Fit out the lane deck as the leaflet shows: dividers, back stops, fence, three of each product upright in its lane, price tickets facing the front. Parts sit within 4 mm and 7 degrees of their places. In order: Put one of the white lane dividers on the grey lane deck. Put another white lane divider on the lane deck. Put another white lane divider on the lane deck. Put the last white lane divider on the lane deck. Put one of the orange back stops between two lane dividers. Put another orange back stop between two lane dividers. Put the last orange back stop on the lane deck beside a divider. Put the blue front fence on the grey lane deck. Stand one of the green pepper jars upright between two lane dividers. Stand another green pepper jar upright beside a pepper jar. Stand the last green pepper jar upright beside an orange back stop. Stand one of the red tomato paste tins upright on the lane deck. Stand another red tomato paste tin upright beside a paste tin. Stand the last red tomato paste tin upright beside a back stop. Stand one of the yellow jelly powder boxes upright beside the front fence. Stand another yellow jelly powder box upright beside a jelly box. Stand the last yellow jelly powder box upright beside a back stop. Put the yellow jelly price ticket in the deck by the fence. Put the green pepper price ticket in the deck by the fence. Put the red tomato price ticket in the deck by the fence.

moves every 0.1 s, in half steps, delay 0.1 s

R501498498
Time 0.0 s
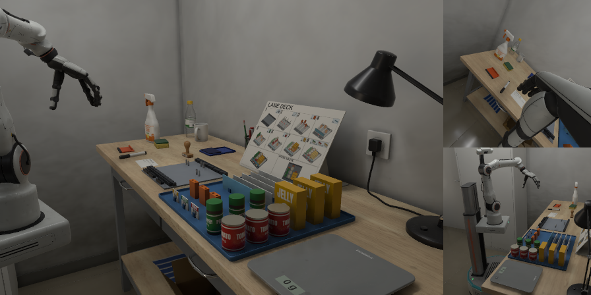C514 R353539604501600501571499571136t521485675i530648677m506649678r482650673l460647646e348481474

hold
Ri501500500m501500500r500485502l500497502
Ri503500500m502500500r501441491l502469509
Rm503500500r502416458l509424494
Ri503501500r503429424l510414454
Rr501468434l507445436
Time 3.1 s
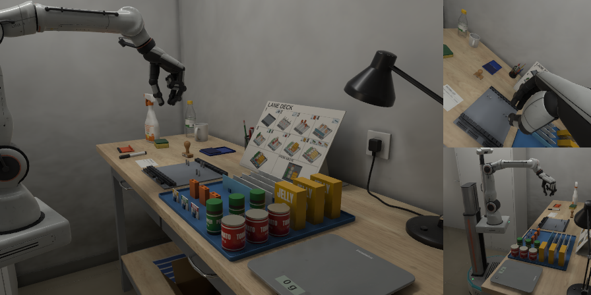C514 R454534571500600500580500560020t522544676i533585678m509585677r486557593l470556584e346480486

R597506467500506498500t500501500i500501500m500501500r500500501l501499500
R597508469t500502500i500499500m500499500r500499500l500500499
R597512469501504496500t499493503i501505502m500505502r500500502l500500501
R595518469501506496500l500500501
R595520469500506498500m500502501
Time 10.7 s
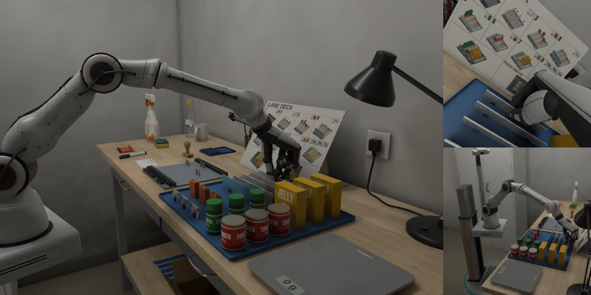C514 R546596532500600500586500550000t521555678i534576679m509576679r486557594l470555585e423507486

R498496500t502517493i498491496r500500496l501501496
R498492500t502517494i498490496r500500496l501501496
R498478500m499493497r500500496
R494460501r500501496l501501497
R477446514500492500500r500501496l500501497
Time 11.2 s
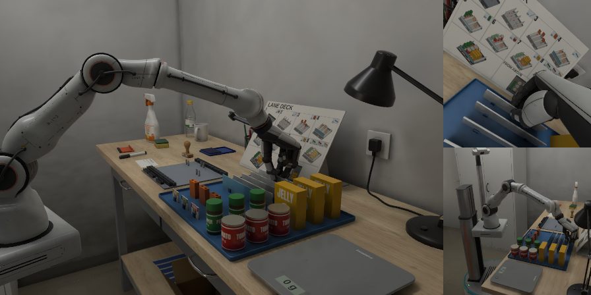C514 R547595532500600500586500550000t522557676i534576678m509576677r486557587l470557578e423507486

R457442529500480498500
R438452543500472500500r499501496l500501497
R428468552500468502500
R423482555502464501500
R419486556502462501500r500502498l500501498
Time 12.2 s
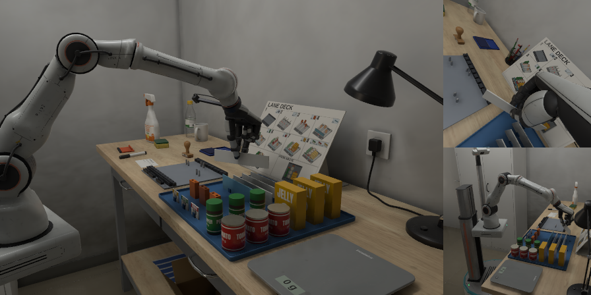C514 R513580557502600501549498587000t521557676i534576678m509577677r486560580l469559572e406495488

R421498556503464503500
R421498558502464501500
R421500556502464501500
R421500556500464502500
R421500556502464501500
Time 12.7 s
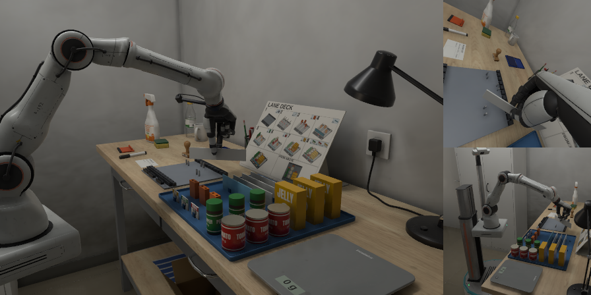C514 R492580573501600502516497599000t521557676i534576678m509577677r485561579l469559572e402493492

R421502556503464503500
R421502556503464503500
R423504555502464501500
R423506555502464501500
R421510556500464502500
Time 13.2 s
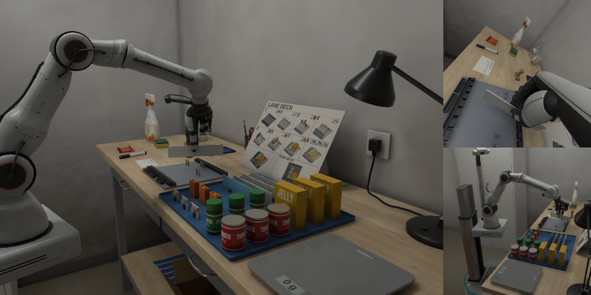C514 R470581589500600504482497598000t521557676i534576678m509577677r485561579l469559572e399493497

R423512555500464502500
R431514547502468501500
R441520539503474503500
R461526526502482501500
R479528515502490501500
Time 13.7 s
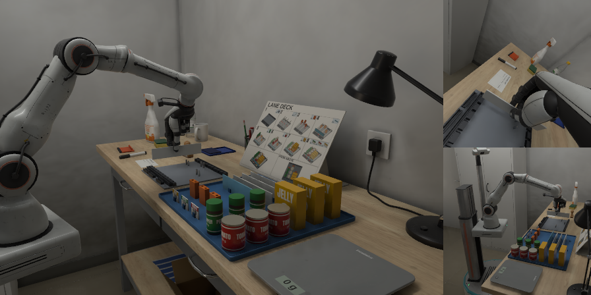C514 R451585603499600504452496588000t521557676i534576678m509577677r485561579l469559572e399497506

R491518504
hold
hold
hold
hold
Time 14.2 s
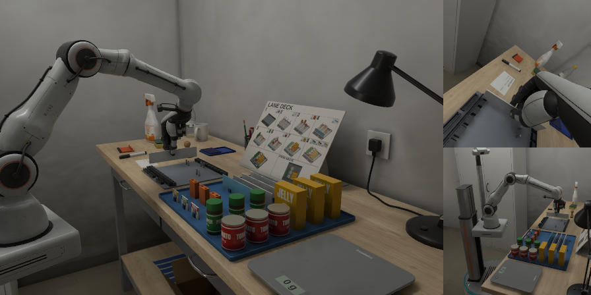C514 R448589605498600505448495586000t521557676i534576678m509577677r485561579l469559572e399498508

R500498498
R501498498
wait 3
R500498500500502500500
R502500501501506498500
R503504503503508495500
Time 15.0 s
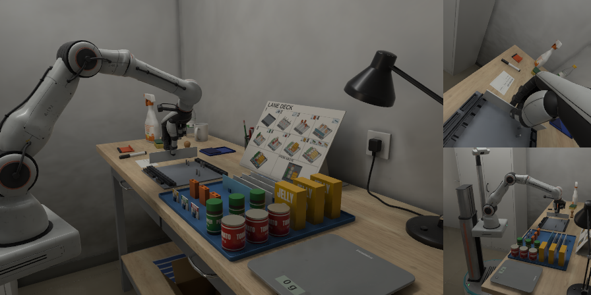C514 R448590605498600505450495586000t521557676i534576678m509577677r485561579l469559572e399498508

R502506501
R500506500
R500508498
R500508498
R500508498
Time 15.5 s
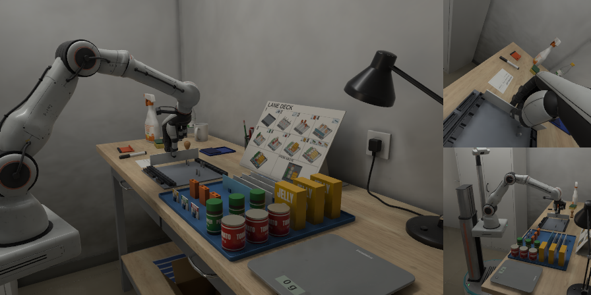C514 R449592606500600506452495588000t521557676i534576678m509577677r485561579l469559572e399498507

R499508496t503517494
R497508497
R500508498
R500506498
R500506498
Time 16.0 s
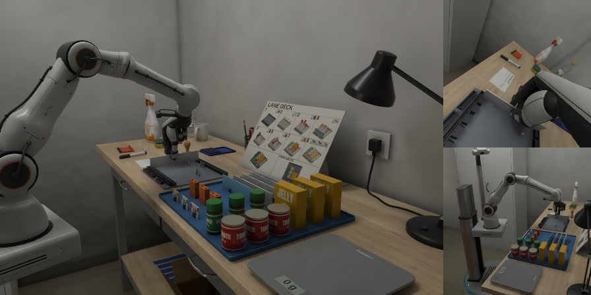C514 R449595606500600506452495588000t522557676i534576678m509577677r485561579l469559572e399498508

R500506498
R500506498
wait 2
Rt502511497i498494498m499495498
R500500498t500503499i500498499m500499499
Rt500499500i500501500m500501500
R500500498t500499500i500502500m500502500
Rt500498500i500502500m500502500
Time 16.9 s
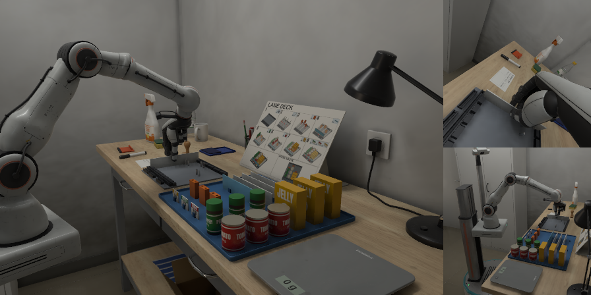C514 R449596606500600506452495588001t521555677i534577678m509578677r485561579l469559572e400498508

R500498498t500498500i500502500m500503500
R500494498t500493500i500507500m500506500r500499502l500499502
R500488498t500492500i500508500m500507500r501495505l501496504
R500474498i500507500r500499507l500499506
R503460495500502500500r500499505l501499504
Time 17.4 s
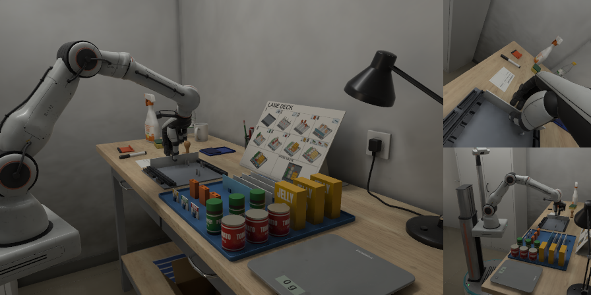C514 R449594606500600506452495588016t521548677i534585678m509585677r486558583l469557575e399498508

R518450479500510502500m500501500r500502506l501499508
R538448462500520500500r500501505
R559462447498528500500r500501504l501499505
R570482440499534502500r500499502
R575494435499538502500r500499502
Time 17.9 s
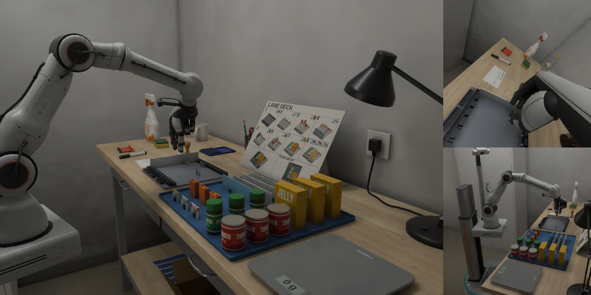C514 R459583597500600505468495595019t521546677i534587678m509587677r486560591l470555584e397494502

R576496433498538500500
R575498433498536499500r500499502
R575498433498536499500
R575498433498538499500r500499501
R577498434498538499500
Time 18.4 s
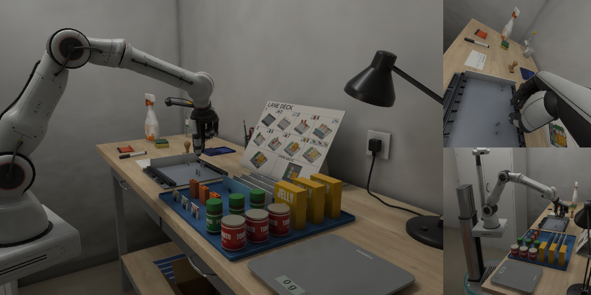C514 R480583579500600504503496600019t521546677i534587678m509587677r486558594l470555584e399492493

R575498435498536499500
R575500435498536499500
R575500435498536499500
R575500435498536499500
R577500434498538499500
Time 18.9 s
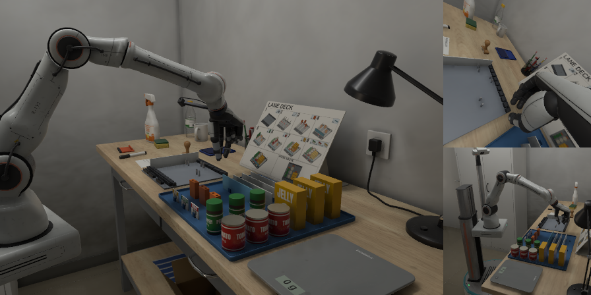C514 R502583561500600503538497592019t521546677i534587678m509587677r486557594l470555584e401492488

R575500435498538499500
R576502433496538499500
R575502435496538499500
R574506437498536499500
R575508435497536497500
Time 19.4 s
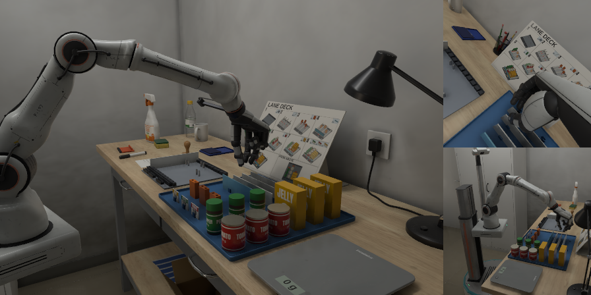C514 R523584543500600501568499573019t521546677i534587678m509587677r486557594l470555584e407495485

R570512440497534497500
R562514448498530499500
R545518463498522499500
R527520475498514499500
R510512489497506497500
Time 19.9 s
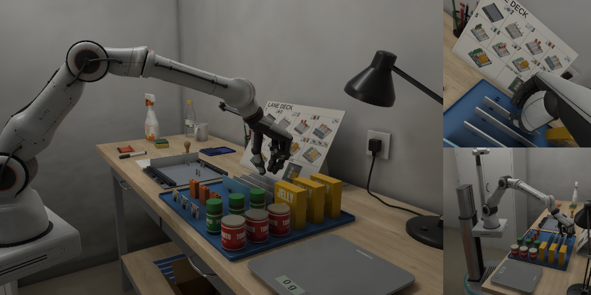C514 R539588529499600501585500552019t521546677i534587678m509587677r486557594l470555584e415500484

R501502498497502497500
hold
hold
hold
hold
R496498501
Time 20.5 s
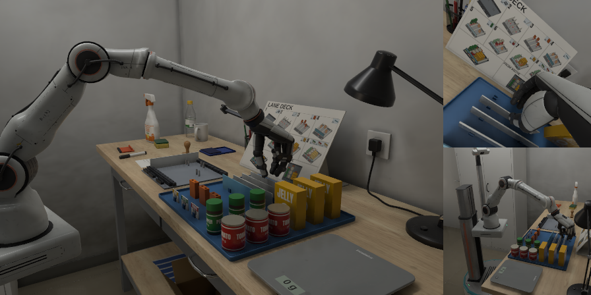C514 R540589528500600499586500550019t521546677i534587678m509587677r486557594l470555584e416501484

R497498503
hold
hold
hold
R496504499
R496510499500500502500
